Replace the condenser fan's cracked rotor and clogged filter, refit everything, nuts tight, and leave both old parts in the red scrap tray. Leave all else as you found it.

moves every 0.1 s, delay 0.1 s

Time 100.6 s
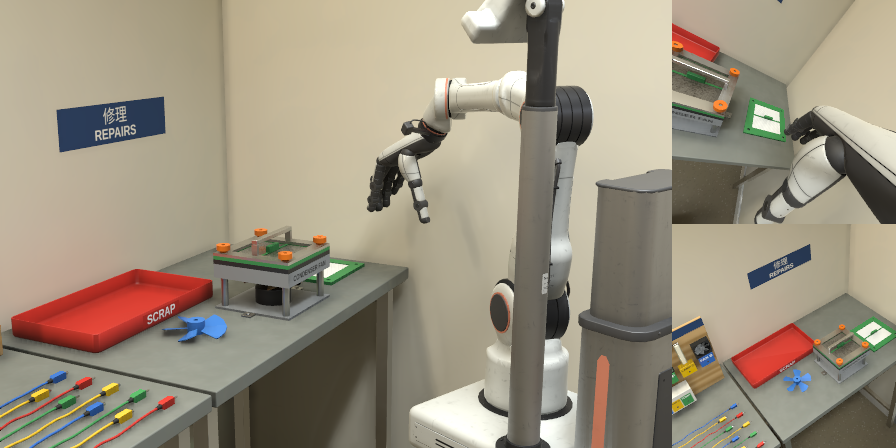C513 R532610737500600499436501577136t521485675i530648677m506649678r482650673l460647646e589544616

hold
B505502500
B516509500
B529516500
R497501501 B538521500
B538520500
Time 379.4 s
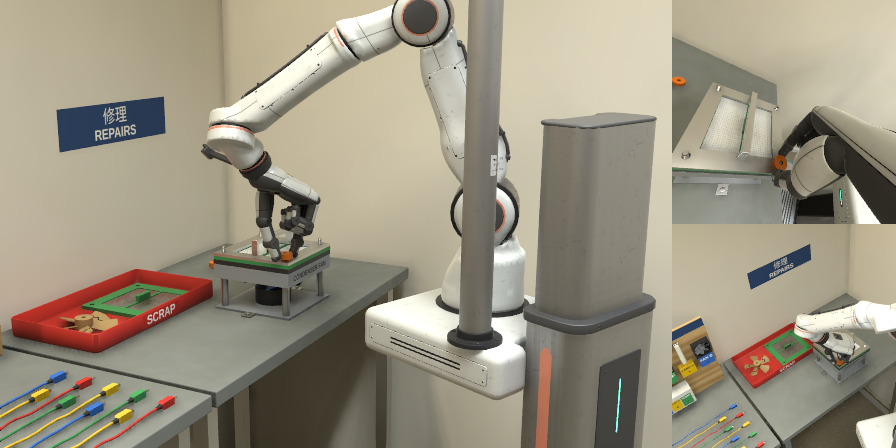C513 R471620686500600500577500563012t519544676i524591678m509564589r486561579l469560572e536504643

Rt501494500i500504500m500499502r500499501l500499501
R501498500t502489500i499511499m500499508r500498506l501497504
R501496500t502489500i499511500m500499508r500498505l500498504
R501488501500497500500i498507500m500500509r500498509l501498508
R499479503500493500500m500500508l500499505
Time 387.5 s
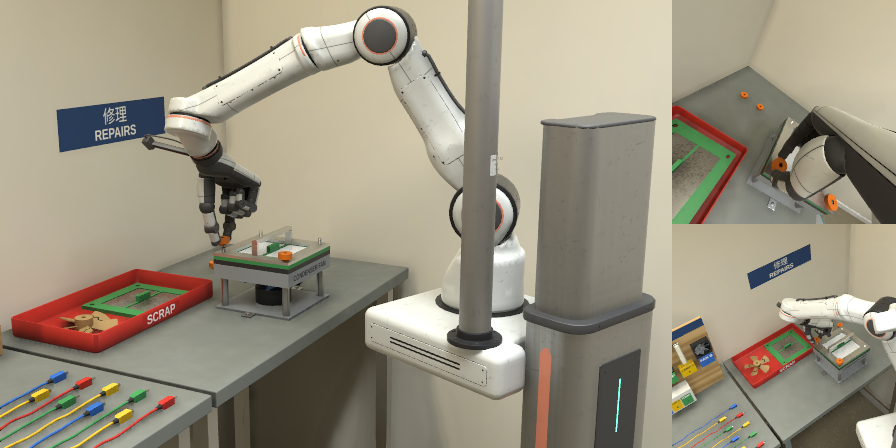C513 R436617704500600500544500590011t522542676i522585678m509564589r485561579l469560572e520512648

R502505499
R502506499
hold
R501500500
R501499500500500500500
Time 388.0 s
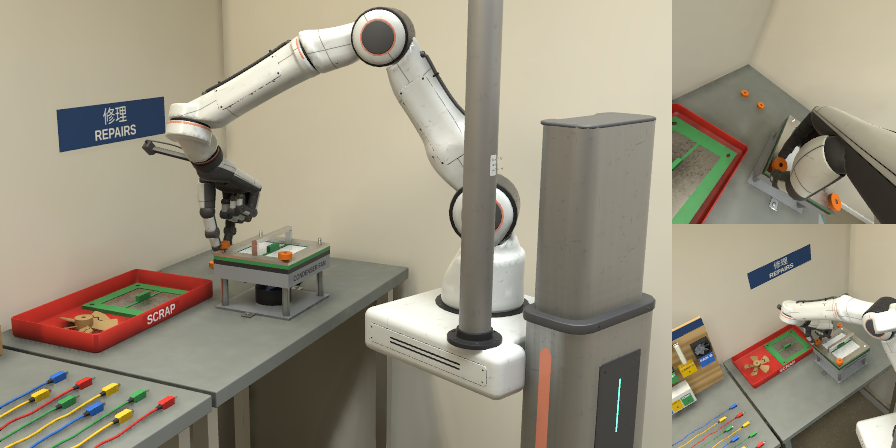C513 R437619704500600500544500590011t521542676i522586678m509564589r485561579l469560572e519512648

hold
Rt502514496i502487496
Rt501505499i501495499
Rt500499500i500501500
Ri500501500
Rt500498500i500501500
Rt500498500i499502500
Rt500494500i499507499m500499502r500499502l500499502
Rt500489500i499514499m500500503l500500504
Rt500485500i500517500m500499508r500497508l500498505
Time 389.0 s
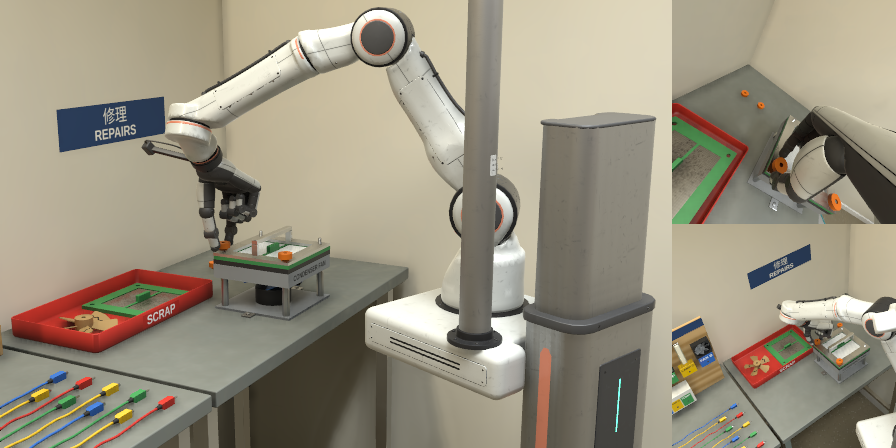C513 R437619704500600500544500590023t521535676i521595678m509564590r485560581l468559574e519512648

Rt500490500m500496509r500498505l502497508
Rt500496500m499498511r501496506
Rm499500508r501498505l501500504
Rm500501506l500500503
Rr500500503
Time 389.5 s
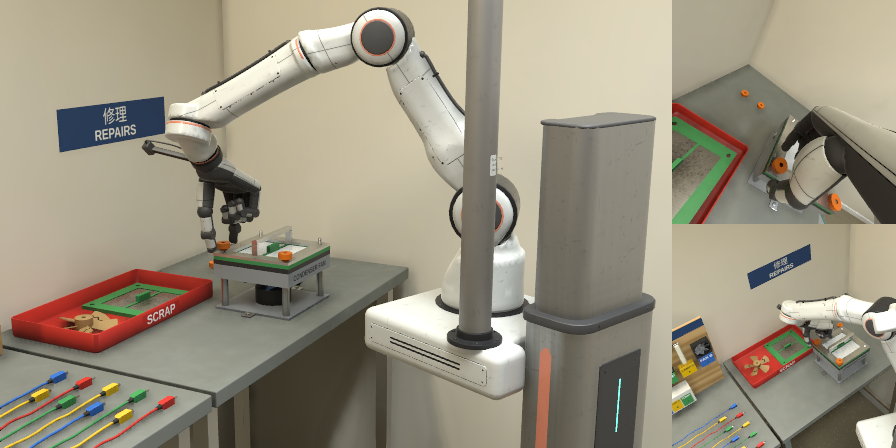C513 R437619704500600500544500590037t521526676i521607678m509562603r486556590l469556582e519512648

R501499498m500500501r499500502
R498498492r499501502l501499501
R495497486
R495497486r500501502
R498498490
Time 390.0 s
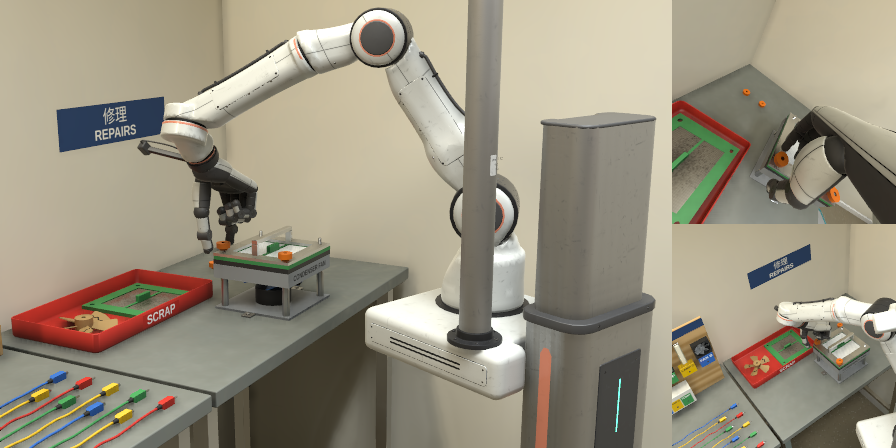C513 R435619699500600500544500590038t521526676i521608678m509562605r486557593l470555585e518513647

R505499489
R510500485i500496499
R507499481
R499499479i500491499
R490499483i501490499
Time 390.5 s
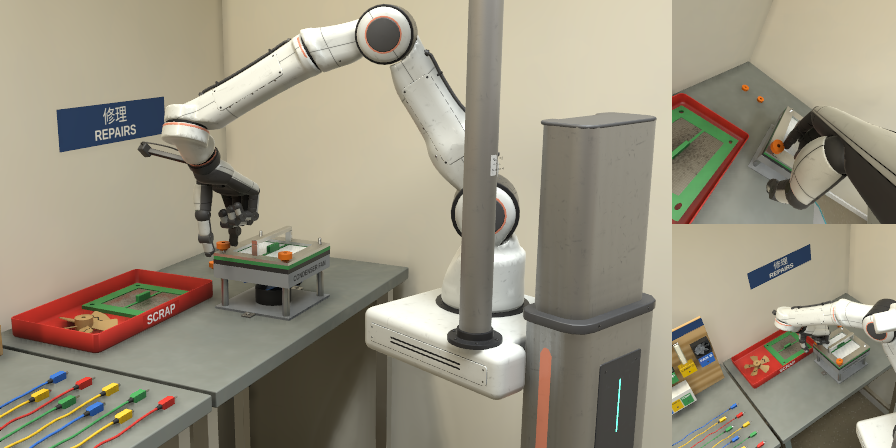C513 R437619693500600500545500590040t521526676i520614678m509562605r486557594l470555585e520511644

R483499489i502489499
R480499499i502492500
R480499509
R488500516i500502501
R496499519i499504500
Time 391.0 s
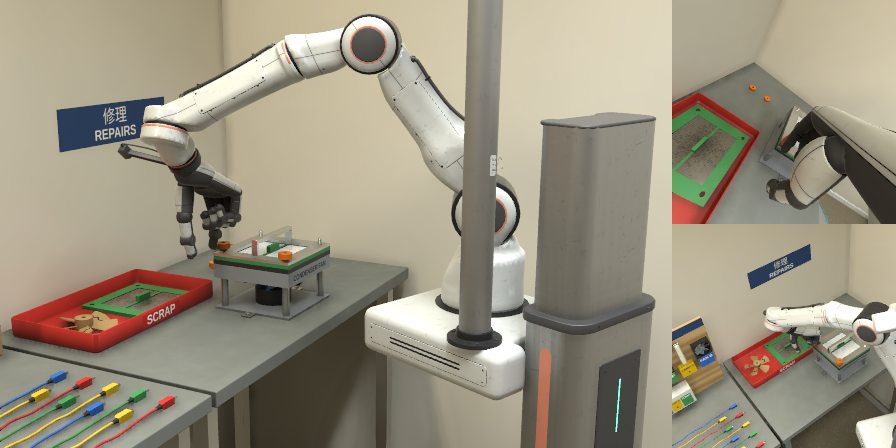C513 R427619692500600500545500589035t521526676i522602678m509561605r486557594l470555585e512516645

R505498519i499504500
R513498516i499505500
R519499508
R523500500i499506501
R523500492i498505501
